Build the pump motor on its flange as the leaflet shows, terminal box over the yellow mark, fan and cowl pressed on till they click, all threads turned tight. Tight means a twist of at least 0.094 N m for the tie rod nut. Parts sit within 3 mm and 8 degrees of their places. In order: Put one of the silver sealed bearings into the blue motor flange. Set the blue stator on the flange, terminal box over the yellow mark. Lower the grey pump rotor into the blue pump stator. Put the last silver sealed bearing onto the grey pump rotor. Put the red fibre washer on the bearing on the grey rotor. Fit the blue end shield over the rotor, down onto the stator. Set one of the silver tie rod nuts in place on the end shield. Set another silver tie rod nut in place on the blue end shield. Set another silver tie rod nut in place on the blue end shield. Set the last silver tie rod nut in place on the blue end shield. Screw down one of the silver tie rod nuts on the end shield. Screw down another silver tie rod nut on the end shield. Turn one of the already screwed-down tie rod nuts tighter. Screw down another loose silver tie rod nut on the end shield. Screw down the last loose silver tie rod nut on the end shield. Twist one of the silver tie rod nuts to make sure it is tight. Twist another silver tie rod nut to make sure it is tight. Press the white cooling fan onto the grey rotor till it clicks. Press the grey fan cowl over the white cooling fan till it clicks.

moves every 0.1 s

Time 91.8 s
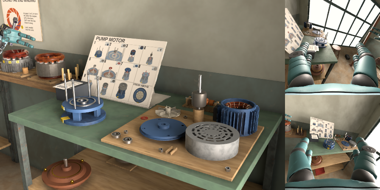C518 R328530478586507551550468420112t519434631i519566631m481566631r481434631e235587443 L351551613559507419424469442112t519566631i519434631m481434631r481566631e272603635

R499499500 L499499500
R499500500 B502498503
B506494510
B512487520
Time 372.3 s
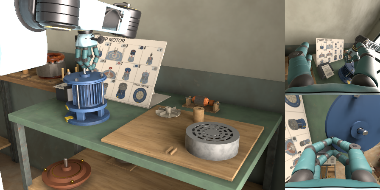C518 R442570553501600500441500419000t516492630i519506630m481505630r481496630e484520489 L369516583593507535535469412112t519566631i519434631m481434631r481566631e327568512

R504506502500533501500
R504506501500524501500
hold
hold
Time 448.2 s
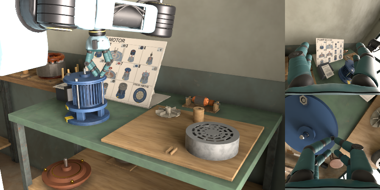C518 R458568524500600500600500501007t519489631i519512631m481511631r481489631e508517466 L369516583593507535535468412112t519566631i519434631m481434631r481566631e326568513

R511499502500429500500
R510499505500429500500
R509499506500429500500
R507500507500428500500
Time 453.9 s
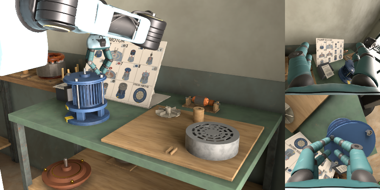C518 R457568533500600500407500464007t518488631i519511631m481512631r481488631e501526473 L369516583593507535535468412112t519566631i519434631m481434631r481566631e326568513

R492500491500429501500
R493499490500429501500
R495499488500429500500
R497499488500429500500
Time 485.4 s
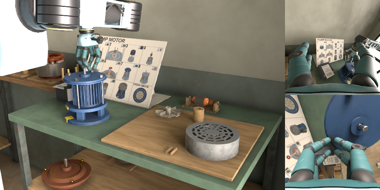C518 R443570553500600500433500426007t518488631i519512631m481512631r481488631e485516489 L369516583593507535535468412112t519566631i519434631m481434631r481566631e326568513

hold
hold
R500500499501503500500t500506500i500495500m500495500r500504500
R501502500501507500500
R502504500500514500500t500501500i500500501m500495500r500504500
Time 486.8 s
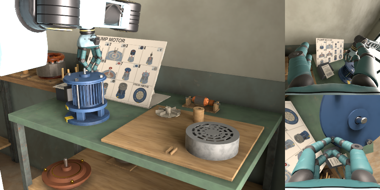C518 R444571554501600499418500443006t518490632i519512631m481505630r481493630e484516489 L369516583593507535535468412112t519566631i519434631m481434631r481566631e326568513

R503506500501523501500
hold
hold
hold
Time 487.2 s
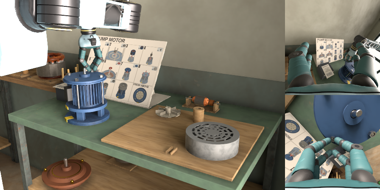C518 R445571554500600500407500462007t517489632i519513632m481505630r481493630e485517489 L369516583593507535535468412112t519566631i519434631m481434631r481566631e326568513

hold
R502505499500512500500t501510496i499486494m500492496r500508496
R504506499500523500500
R504506499500522500500t502511496i499484494m500491496r500509496
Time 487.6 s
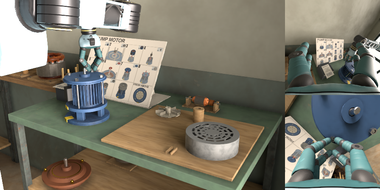C518 R445571555501600499404500473007t517489632i519512632m481505630r481494630e484517489 L369516583593507535535468412112t519566631i519434631m481434631r481566631e326568513

hold
Rt501512495i499483493m500489494r500510495
R501505496501501501500t501512495i499482492m500488494r500511494
Rt501513495i499481492m500487494r500513494
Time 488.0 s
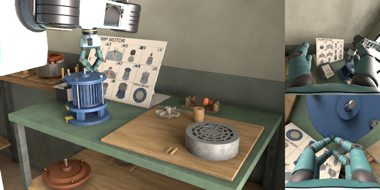C518 R446571555500600499401500483006t518490631i519512632m481505630r481494630e485517489 L369516583593507535535468412112t519566631i519434631m481434631r481566631e326568513

R500505496i499479491m500486493r500514493
R500505496500503500500t501514494i499478490m500485492r500515492
R502505496500514500500t501515493i499477489m500484491r500516491
R504505496501524500500t501516493i499476488m500482490r500517491
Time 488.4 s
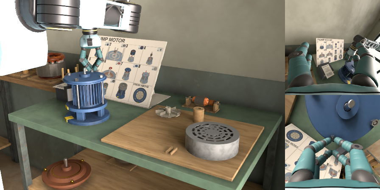C518 R446571555500600499401500488005t518490631i519512631m481505630r481494630e485517489 L369516583593507535535468412112t519566631i519434631m481434631r481566631e326568513

R504505495501523500500i499475487m500481489r500518490
R502505495t502517492i499474487m500480488r500519489
Rt502518491i500474486m500479487r500520488
Ri500473486m500478487r500521488
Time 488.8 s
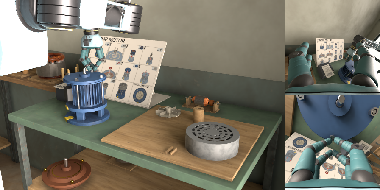C518 R447571556500600500400500508004t517491631i519511631m481505630r481494630e485517489 L369516583593507535535468412112t519566631i519434631m481434631r481566631e326568513

hold
Rt501513494i500479490m500483491r500517491
R500504495t500504498i500493497m500494497r500506497
R500503495t500498500i500501500m500501500r500499500
R500500495t501498500i500502500m500502500r500498500
R500497496t501499500
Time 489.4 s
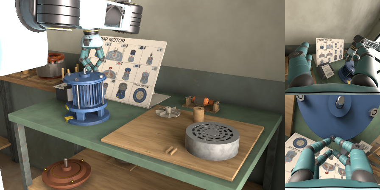C518 R447571555500600500400500508007t516490630i519513631m481506630r481492630e485518488 L369516583593507535535468412112t519566631i519434631m481434631r481566631e326568513

R500494497
R500492498
R500493498
Ri500498500m500503500r500498500
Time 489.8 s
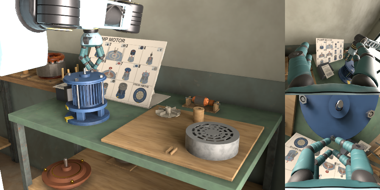C518 R447569555500600500400500508009t517489630i519514631m481507630r481492630e486517488 L369516583593507535535468412112t519566631i519434631m481434631r481566631e326568513

Rt501500501m500504501r500497501
Rt501499501
Rm500503501
Rm500502500
Rr500499500
hold
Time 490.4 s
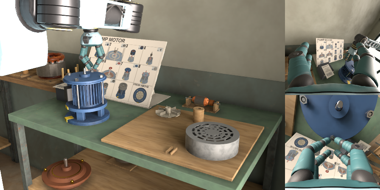C518 R447569555500600500400500508008t518488631i519512631m481512631r481489631e486517488 L369516583593507535535468412112t519566631i519434631m481434631r481566631e326568513

hold
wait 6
R497500498500483500500
R494501497500466500500
R492501496500454500500
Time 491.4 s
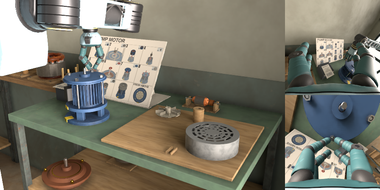C518 R446569554500600500400500492008t518488631i519512631m481512631r481488631e486516489 L369516583593507535535468412112t519566631i519434631m481434631r481566631e326568513

R492501496500451500500
R493501495500450500500
R494502495500452500500
R496501495500467500500
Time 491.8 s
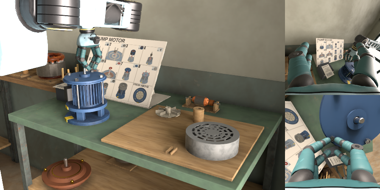C518 R444570553500600500422500437008t518488631i519512631m481512631r481488631e485516489 L369516583593507535535468412112t519566631i519434631m481434631r481566631e326568513

R498500497500483500500
hold
hold
hold
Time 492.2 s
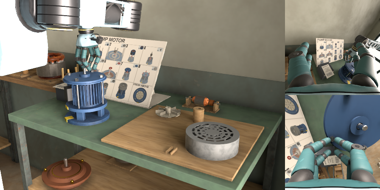C518 R443570553500600500432500426008t518488631i519512631m481512631r481488631e485516489 L369516583593507535535468412112t519566631i519434631m481434631r481566631e326568513

R501501499500503500500t500506500i500494500m500495500r500504500
R501502499500507500500
R502504500500514500500t500501499i500494499m500495500r500504500
R502506500500519500500i500500499m500495500r500505500
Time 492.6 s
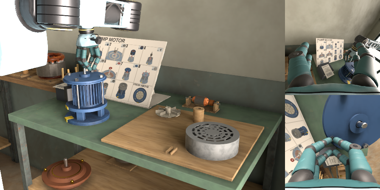C518 R443570553501600500425500434002t518491631i519509632m481507631r481492631e485516489 L369516583593507535535469412112t519566631i519434631m481434631r481566631e326568513

R502507500500516501500t501503499i500497499m500499500r500501500
Rt501508498i500489496m500493497r500507497
Rm500493496r500507496
hold
